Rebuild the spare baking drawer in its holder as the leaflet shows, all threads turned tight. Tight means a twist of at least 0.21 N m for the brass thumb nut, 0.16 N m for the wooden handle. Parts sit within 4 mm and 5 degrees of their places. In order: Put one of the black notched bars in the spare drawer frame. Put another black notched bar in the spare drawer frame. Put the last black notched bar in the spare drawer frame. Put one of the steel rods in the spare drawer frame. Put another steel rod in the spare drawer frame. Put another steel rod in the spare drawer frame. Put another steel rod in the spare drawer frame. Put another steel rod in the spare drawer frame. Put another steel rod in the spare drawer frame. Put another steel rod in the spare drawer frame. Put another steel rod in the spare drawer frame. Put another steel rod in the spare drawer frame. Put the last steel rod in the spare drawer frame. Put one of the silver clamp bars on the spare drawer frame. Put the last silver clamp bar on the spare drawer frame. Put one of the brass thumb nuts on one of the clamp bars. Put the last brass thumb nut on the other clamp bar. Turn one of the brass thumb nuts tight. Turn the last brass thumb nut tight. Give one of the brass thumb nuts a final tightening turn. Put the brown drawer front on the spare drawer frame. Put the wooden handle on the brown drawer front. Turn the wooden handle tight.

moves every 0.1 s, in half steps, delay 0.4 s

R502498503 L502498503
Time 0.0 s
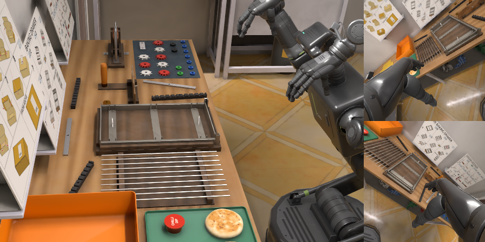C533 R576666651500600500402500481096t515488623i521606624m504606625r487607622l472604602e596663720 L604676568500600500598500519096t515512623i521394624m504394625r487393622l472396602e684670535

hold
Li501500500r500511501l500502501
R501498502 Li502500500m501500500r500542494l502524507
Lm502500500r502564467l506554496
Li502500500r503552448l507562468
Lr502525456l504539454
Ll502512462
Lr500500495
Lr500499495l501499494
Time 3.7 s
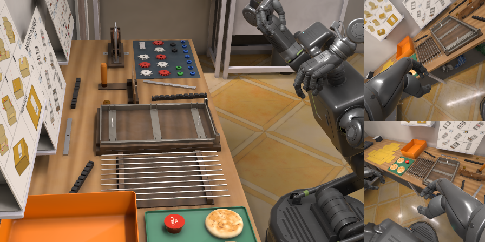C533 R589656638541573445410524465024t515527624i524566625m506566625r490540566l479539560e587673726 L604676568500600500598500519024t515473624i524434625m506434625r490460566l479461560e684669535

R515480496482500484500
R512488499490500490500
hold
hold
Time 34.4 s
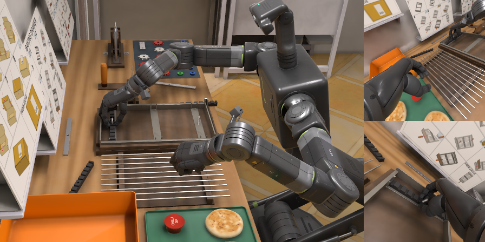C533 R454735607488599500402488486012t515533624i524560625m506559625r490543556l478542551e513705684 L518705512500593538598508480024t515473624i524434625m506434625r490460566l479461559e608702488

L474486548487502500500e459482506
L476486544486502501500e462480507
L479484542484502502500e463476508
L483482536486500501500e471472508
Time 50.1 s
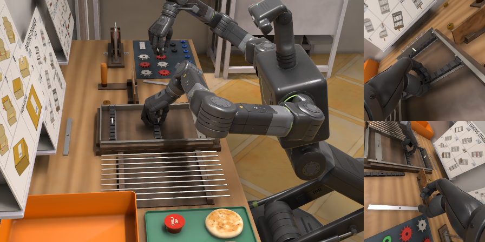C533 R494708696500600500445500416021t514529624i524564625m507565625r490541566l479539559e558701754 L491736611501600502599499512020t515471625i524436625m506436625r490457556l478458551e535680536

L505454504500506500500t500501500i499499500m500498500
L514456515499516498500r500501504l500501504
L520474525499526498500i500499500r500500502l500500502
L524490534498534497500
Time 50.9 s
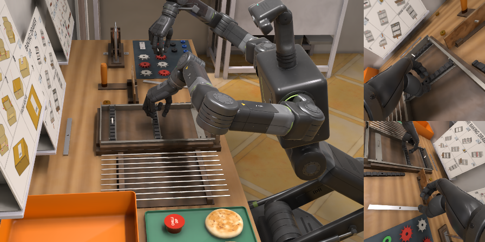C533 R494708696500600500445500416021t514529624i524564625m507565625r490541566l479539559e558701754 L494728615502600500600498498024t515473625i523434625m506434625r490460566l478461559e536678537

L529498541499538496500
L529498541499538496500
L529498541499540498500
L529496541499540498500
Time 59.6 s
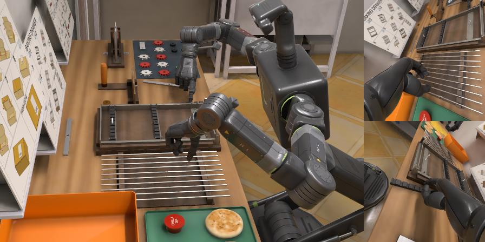C533 R521737668499600500486500401000t532578594i529610622m505540564r490537559l478538555e562708756 L514708530500600501573500432024t515473625i524434625m506433625r490459566l478461560e593698489

R500514513
R498504524
R498498530
R496498528
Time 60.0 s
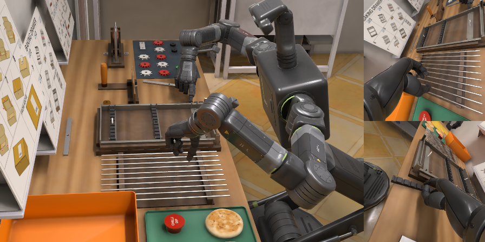C533 R521742668501600500486500401000t532578594i529610622m505540564r490537559l478538555e562709756 L514708530500600501573500432024t515473625i524434625m506433625r490459566l478461560e593698489

R499490518
R501480507
R502468499
R502460499
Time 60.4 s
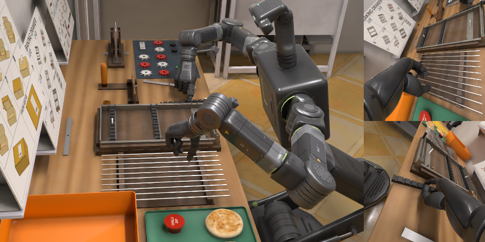C533 R520743673501600500486500401000t532578594i529610621m505540564r490537559l478538555e566708757 L514708530500600501573500432024t515473625i524434625m506433625r490459566l478461560e593698489

R502462499500498500500
R500466500
R502478499
hold
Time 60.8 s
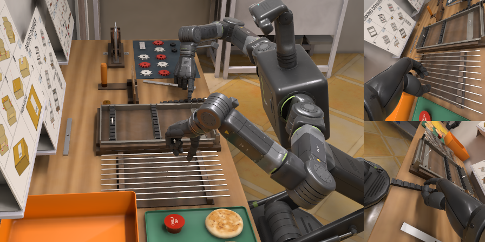C533 R520738674501600500486500401000t532578594i529610621m505540564r490537559l478538555e567707758 L514708530500600501573500432024t515473625i524434625m506433625r490459566l478461560e593698489

R501498502
hold
hold
R503498500
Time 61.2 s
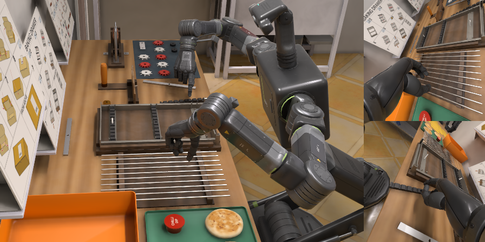C533 R520733674501600500487500401000t532578594i529610622m505540564r490537559l478538555e565707757 L514708530500600501573500432024t515473625i524434625m506433625r490459566l478461560e593698489

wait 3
Rt500494507i499500500m500499503
Rt498476522i498498501m500497519r500501501
Rt490439532i496497502m500522550r500501503l501500501
Rt485426524i496496503m500554557l501500502
Rt486437509m501566540r500502505l501501504
Rt491462497m501548513
Rt496481496m501523500r500501503
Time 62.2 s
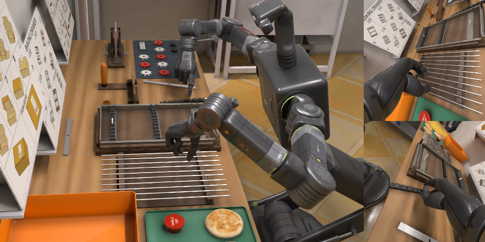C533 R520733674501600500487500401000t532572602i528609622m506538569r490538559l478538555e565707757 L514708530500600501573500432024t515473625i524434625m506433625r490459566l478461560e593698489

hold
Rm500503499r500500501l500500501
Rt499503501i500496501m500498500
R501496494497494500500t499509501i500490501m500492500
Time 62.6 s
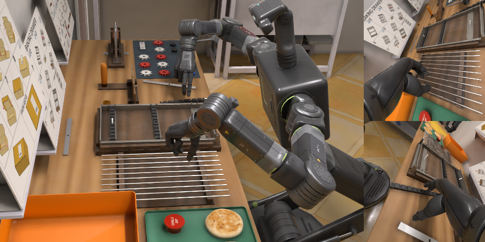C533 R520733674501600500487500401091t517496626i524606624m506599627r490540564l479538558e565707757 L514708530500600501573500432024t515473625i524434625m506433625r490459566l478461560e593698489

R502494486496486501500t500515501i500486501m500488500
R500492477491478502500t500513501i500488500m500489500
R501492472490472500500t500511500i500490500m500489500e466506486
R501492469489470499500t500512500i500489500m500488500 Le500494500
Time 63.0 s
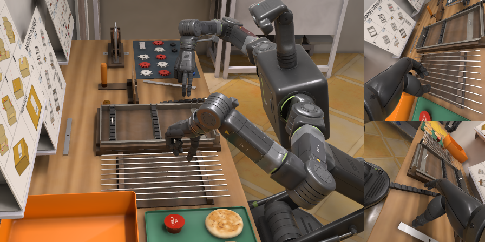C533 R520733674501600500487500401096t515488623i524604625m506606625r490540565l478539559e565707757 L514708530500600501573500432024t515473625i524434625m506433625r490459566l478461560e593698489

R501492469487470500500t500511500i500489500m500488500
R502496470488472501500t500511500i500489500m500488500
R502504476491476502500t500510500i500488500m500488500
R501516484494484499500t500509500i500488500m500488500
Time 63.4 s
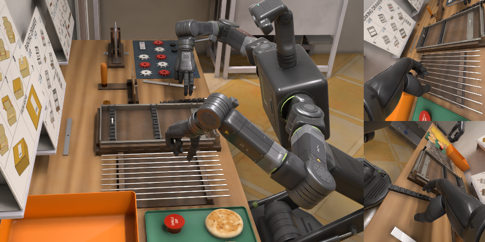C533 R520732669501600495502495400072t515504625i524589626m506593626r490540566l478539560e560708755 L514708530500600500573500432024t515473625i524434625m506433625r490459566l478461560e593698489

R502528493497492500500t500509500i500494500m500489500
R502524499t500503500i500496500m500494500
Rt500504500m500496500
Rt500503499i499497499m500498499
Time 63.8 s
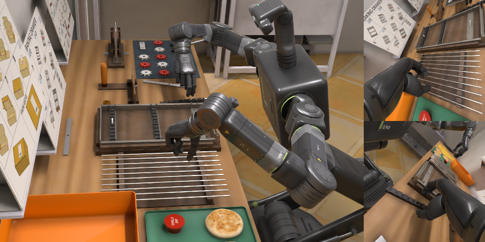C533 R520731663502599488521487403044t515517625i524575626m506577626r490540566l478539560e553711751 L514708530500600501573500432024t515473625i524434625m506433625r490459566l478461560e593697489

Rt500502500i500499500m500499500
Rt500502500
hold
hold
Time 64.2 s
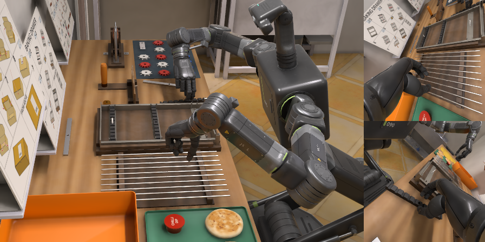C533 R520736662503599487525486404028t515524625i524567626m506567626r490540566l478539560e553712751 L514708530500600501573500432024t515473625i524434625m506433625r490459566l478461560e593697489

hold
R504510502
R506520501499500498500
R506524501
R503522500
R503514500
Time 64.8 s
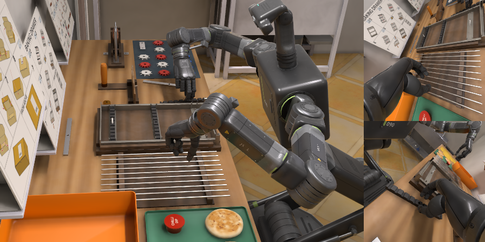C533 R520736662503599487525486404024t515528625i524566626m506566626r490540566l478539560e553712751 L514708530500600501573500432024t515473625i524434625m506433625r490459566l478461560e593697489

hold
hold
R500502500t500503500i500496500m500497500
Rt500505500i500494500m500494500
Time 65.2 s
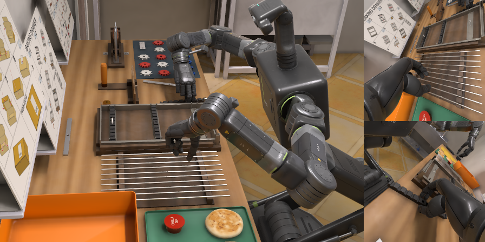C533 R520741662504599486525486404024t515528625i524566626m506566626r490540566l478539560e554714751 L514708530500600501573500432024t515473625i524434625m506433625r490459566l478461560e593697489

Ri500493500
Rt500506500i500493500m500494500
Rt500505500i500493500m500494500
Rt500503499i499497499m500498499
R503502500t500507498i499496498m500498498r500501499l501501499
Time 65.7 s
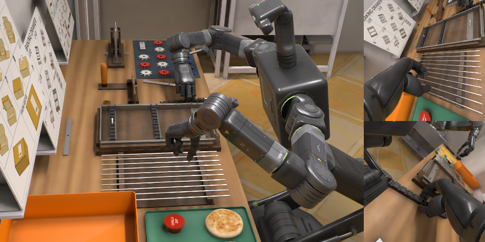C533 R520741662504599486525486404019t515529625i524563626m506564626r490540566l478539560e554714751 L514708530500600501573500432024t515473625i524434625m506433625r490459566l478461560e593697489

Rt501512496i498495497m500496497r500500497l501501497
R503500500t501514496i499494498
R503490500i499493498m500494498r500500497
R503476500r500500497l501500498
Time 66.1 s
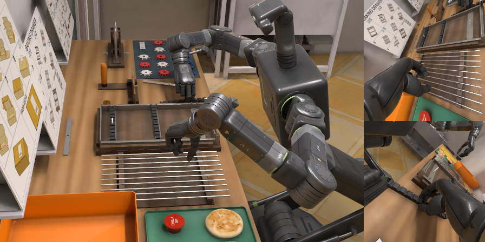C533 R520741662504599486525486404013t515531625i525559627m506559626r490540566l478539560e554714751 L514708530500600501573500432024t515473625i524434625m506433625r490459566l478461560e593697489

R501458502m499494498l501501498
R500442500t502513496r500500497l500501498
R500424497500502500500l500500498
R502414493500506500500r500501497l500500498
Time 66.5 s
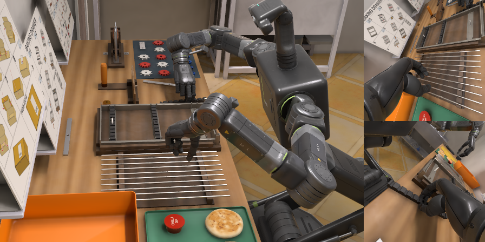C533 R520741662504599486525486404012t515532625i524559626m507559625r490540563l479540557e554714751 L514708530501600501573500432024t515473625i524434625m506433625r490459566l478461560e593697489

R506428485500518500500
R508456474502528499500r500501498l500501498
R508480468502536499500
R509492465502538499500
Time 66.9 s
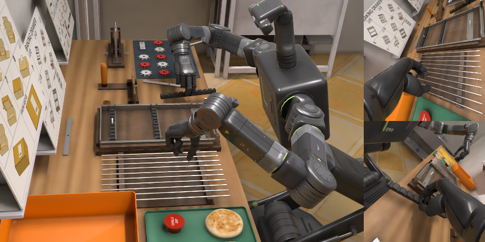C533 R520730662504599486524486404012t515532625i524558626m506559626r490540560l479540554e551711750 L514708530500600501573500432024t515473625i524434625m506433625r490459566l478461560e593697489

R509496465502538499500r499501499l500501499e497484500
R509496463500538500500
R510498464500540500500
R510498464502540499500r500502499
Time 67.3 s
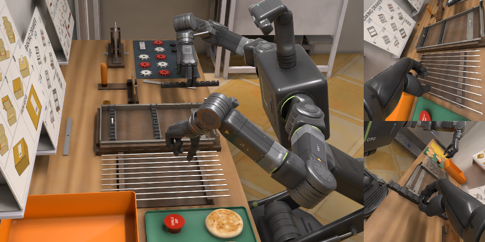C533 R521720657502599487506487401012t515532625i524558626m506559626r490541557l478541552e549708749 L514708530500600501573500432024t515473625i524434625m506433625r490459566l478461560e593697489

R509496465502540499500
R507496464502540499500
R509498465500538500500
R510498464500540500500
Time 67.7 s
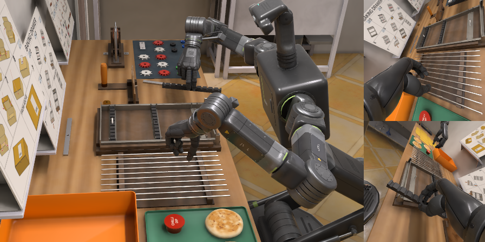C533 R523720649499599488479488403012t515532625i524558626m506559626r490542556l478542551e547705747 L514708530500600501573500432024t515473625i524434625m506433625r490459566l478461560e594697489

R509496465502540499500
R507496464502540499500
R507498464502538499500e450460435
R510498464502538499500
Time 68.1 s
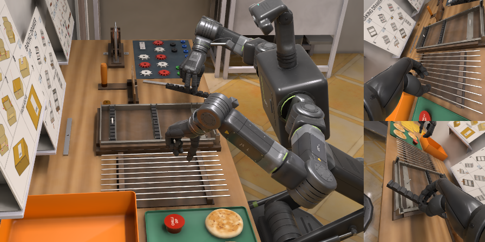C533 R524720642497599490452489413012t515532625i524558626m506559626r490543556l478542551e540701742 L514708530501600501573500432024t515473625i524434625m506433625r490459566l478461560e594697489

R510496464502540499500
R509496465502540499500
R509498465502540499500
R509498465502540499500
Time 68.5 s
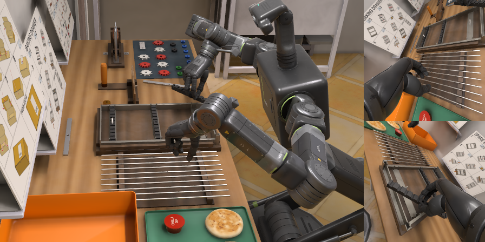C533 R525720634495600492430491430012t515532625i524558626m506559626r490543556l478542551e529695730 L514708530501600500573500432024t515473625i524434625m506433625r490459566l478461560e593697489

R509496465502540499500e484440414
R509496465503538500500e500418419
R509500470501534502500e512420430 L502496503
R508506474500530500500e513436439
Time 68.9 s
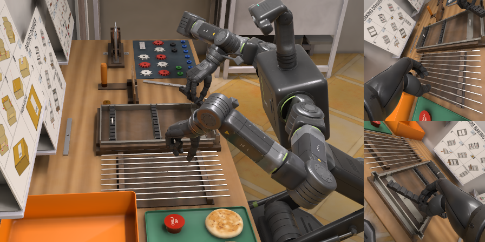C533 R527720626494600495412493452012t515532625i524558626m506559626r490543556l478542551e521686713 L514708530500600501573500432024t515473625i524434625m506433625r490459566l478461560e593697489

R505520484499520498500e511460459
R502530493500512500500e502486470
R503524500500504500500e498502484
hold
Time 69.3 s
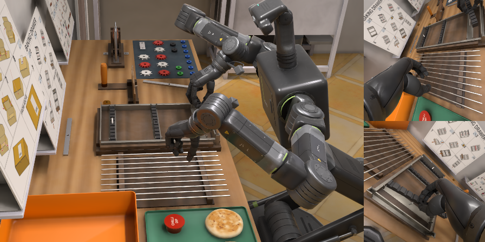C533 R529720619493600498403493477012t515532625i524558626m506559626r490543556l478542551e520672696 L514708530500600501573500432024t515473625i524434625m506433625r490459566l478461560e593697489

hold
hold
hold
hold
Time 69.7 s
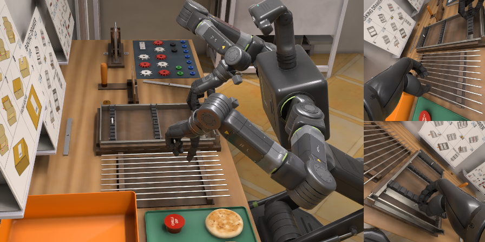C533 R529725616493600499401493488012t515532625i524558626m506559626r490543556l478542551e521667689 L514708530501600501573500432024t515473625i524434625m506433625r490459566l478461560e593697489

hold
R500498503
R500498503500502503500
R500498503501504504500
R501498502502504506500e505486486
Re508482491
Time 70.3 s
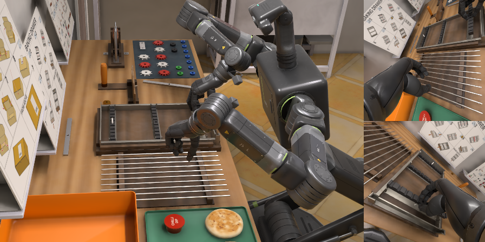C533 R529725616494600499401493488012t515532625i524558626m506559626r490543556l478542551e521667689 L514708530500600501573500432024t515473625i524434625m506433625r490459566l478461560e593697489

R501498502500502503500
hold
R500504503e504490499
R501508502e505490496
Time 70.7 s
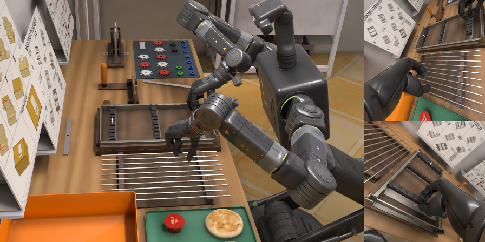C533 R529725617491600500401491490012t515532625i524558626m506559626r490543556l478542551e521666688 L514708530500600501573500432024t515473625i524434625m506433625r490459566l478461560e593697489

R504508502e501498494
R504508502e496504498
R500508503e499502498
R501508502
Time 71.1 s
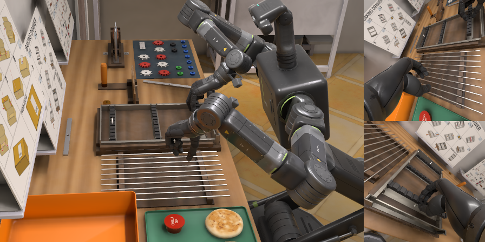C533 R528726617490599500401490490012t515532625i524558626m506559626r490543556l478542551e522664688 L514708530500600501573500432024t515473625i524434625m506433625r490459566l478461560e593697489

R502508503
R502508503
R501508502
R501508502
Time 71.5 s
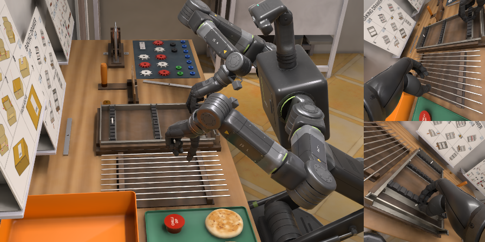C533 R528729617490600500401490490012t515532625i524558626m506559626r490543556l478542551e522664687 L514708530501600501573500432024t515473625i524434625m506433625r490459566l478461560e593697489

R501508502
R502508503
R502508503
R501510502
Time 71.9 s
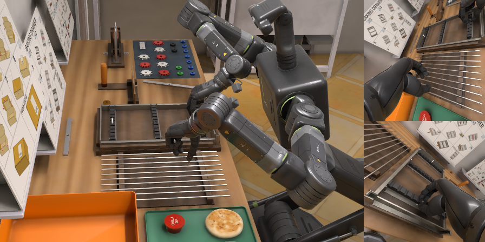C533 R528731617490599500401490490012t515532625i524558626m506559626r490543556l478542551e522665686 L514708530500600501573500432024t515473625i524434625m506433625r490459566l478461560e593697489

R501510502
R501508502
R501508502
R502506503
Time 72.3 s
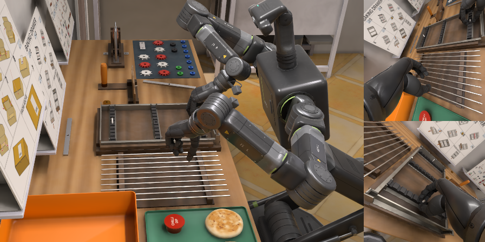C533 R529733617490599500401490490012t515532625i524558626m506559626r490543556l478542551e521666685 L514708530500600501573500432024t515473625i524434625m506433625r490459566l478461560e593697489

hold
R501498502t503513496i498492497
hold
hold
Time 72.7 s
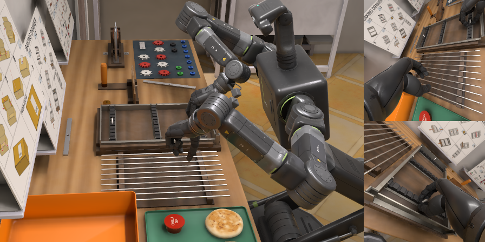C533 R528735617490599500401490490011t515532625i524558626m506559626r490543556l478542551e520667685 L514708530500600501573500432024t515473625i524434625m506433625r490459566l478461560e593697489

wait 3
Lt500501500i500499501
Lt499507501i499491502m500507495
Lt499520502i497477502m499518481
Lt500531500i496469500m499522464
Lt501532497i493470496m500513460
Lt501522496m501506472
hold
Lm501501494
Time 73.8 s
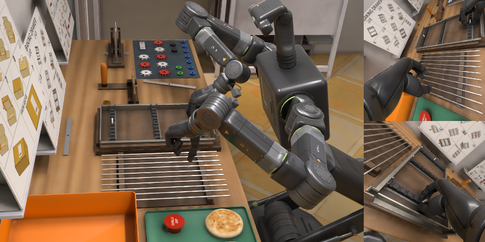C533 R528735617490599500401490490011t515532625i524558626m506559626r490543556l478542551e520667685 L514708530500600501573500432032t514480626i523424628m506442619r490459566l478461560e593697489

Li499497499m500500496
hold
hold
hold
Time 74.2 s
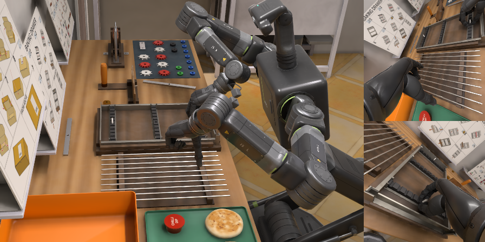C533 R528735617490599500401490490011t515532625i524558626m506559626r490543556l478542551e520667684 L514708530500600501573500432069t515511623i516397625m506457579r490459566l478461560e593697489

hold
hold
Rt501508498i499495499m500496499
Rt500502500i500499500m500499500
Rt500499500i500501500m500501500
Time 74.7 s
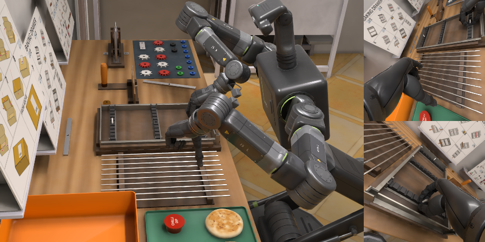C533 R528735617490599500401490490013t515531625i524559626m506559626r490543556l478542551e520667685 L514708530500600501573500432072t515512623i515394624m506457575r490459566l478461560e593697489

Rt500499500i500501500m500502500
Rt500498500i500502500m500502500
Rt500498500i500503500m500503500
Rt501496500i500504500m500504500
R502498503t501498500i500505500r500499502l500499501
Rt500500499i500503499r500496504l500500503
Rm500501499r500499505l500499503
R501490504r500499503l501498506 L500500500500502500500t500491501i500504501
R500468510500496500500r500500506 L496510495504510499500t500485502i500509502
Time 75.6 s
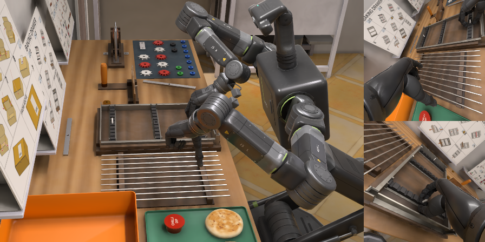C533 R528735617490600500401490490021t515528625i524563626m506564626r490543556l478542551e520668684 L514708530500600501573500432072t515512623i515394624m506457575r490459566l478461560e593697489

R496452521500492500500l500500503 L490520490509520498500t500485499i500511501
R487452545499486498500r500499504l500500502 L485530484513528500500t500487493i500513498
R474460571500478497500r500500502 L481536482514532499500t500488485i500512492
R463468592502472496500 L480540480514536499500t501489485i500512486
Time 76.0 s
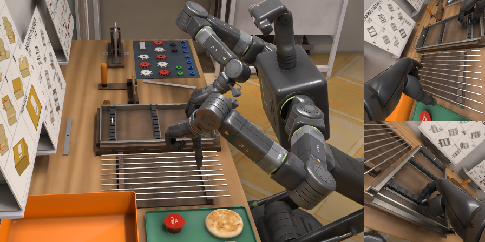C533 R529734617490600500401490490022t515528624i524565625m506565625r490541561l478540556e520667685 L514708530501600501572500431066t515508624i515397624m506457575r490459566l478461560e593697489

R459472603502468496500l501500501e565550672 L480540480514536499500t501490489i501511485
R457472607500466497500e587562671 L480540478516536501500t501488495i501510490
R457470607502466499500e599564643 L481538479516536501500t501488498i501510496
R457472607503466498500e602564618 L481540479514536499500t501488499i501509499
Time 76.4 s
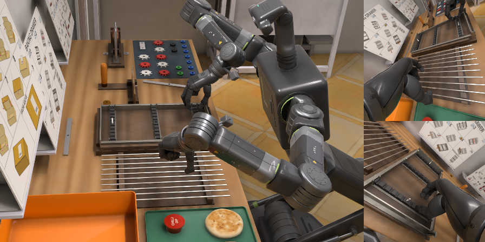C533 R524725627491600499403491478022t515528624i524565625m506565625r490540566l478539559e524667703 L511715526503599510557507418038t515489614i515415621m506457575r490459566l478461560e591700489

R455472608502464496500e600562592 L478542479513536497500t501493500i502512500
R454472607502464496500e587554569 L481538482512532499500i501505500
R454472607502466499500e571542546 L485538487510526500500t500499500i500505500
R455470608502466499500 L491538492507516499500t500503500i500502499
